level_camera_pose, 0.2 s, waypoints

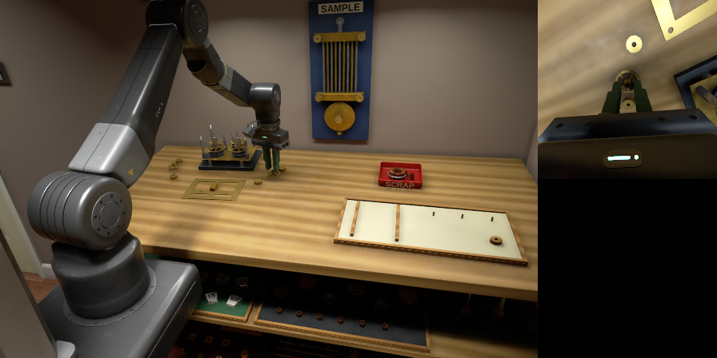R -34 553 1113, 0 100 -1, -80 0 60, 20. Base. Camera 592, -4 47 88, 100 8 0
R492638528500600499420500560020 B500500500

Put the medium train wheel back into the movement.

R492641528500600500420500560020
